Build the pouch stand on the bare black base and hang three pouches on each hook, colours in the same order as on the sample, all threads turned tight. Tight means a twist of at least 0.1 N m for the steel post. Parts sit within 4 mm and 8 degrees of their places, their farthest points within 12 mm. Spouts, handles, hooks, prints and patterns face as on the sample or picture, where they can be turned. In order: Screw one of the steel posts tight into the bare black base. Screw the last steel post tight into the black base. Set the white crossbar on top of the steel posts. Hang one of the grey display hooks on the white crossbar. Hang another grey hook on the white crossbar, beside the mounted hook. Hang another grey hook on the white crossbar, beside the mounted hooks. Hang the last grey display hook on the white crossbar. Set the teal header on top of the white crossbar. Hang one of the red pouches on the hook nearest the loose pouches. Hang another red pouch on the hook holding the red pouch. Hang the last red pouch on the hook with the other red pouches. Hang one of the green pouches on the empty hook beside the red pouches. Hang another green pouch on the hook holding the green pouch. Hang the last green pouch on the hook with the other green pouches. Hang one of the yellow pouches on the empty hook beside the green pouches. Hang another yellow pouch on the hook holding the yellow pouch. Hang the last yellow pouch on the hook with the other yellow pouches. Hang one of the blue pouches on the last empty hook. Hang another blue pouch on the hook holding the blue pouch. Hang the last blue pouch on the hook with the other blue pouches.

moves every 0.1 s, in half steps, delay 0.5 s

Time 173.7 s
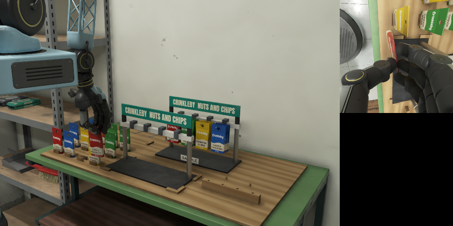C515 R436604575515597520558475577000t500490675i530506677m500512678r470506677e436423565

hold
hold
R511498515
R522496528
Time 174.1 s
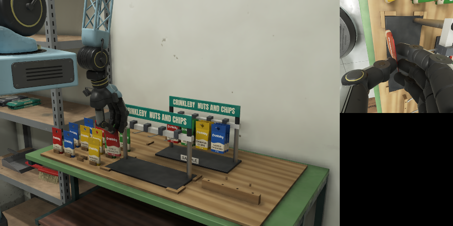C515 R450601569518596523559471575000t500490675i530506677m500512678r470506677e449421558

R521498530
R517500524
R515504520
R514506518
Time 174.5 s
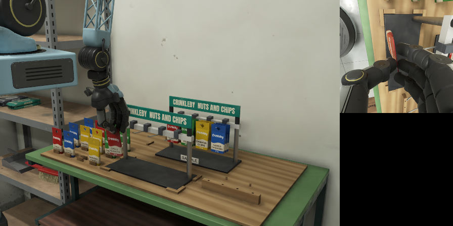C515 R450601570518596523559470575000t500489676i530506678m500511678r470506677e448420559

R512510518
R512510518
R512510518
R511510515
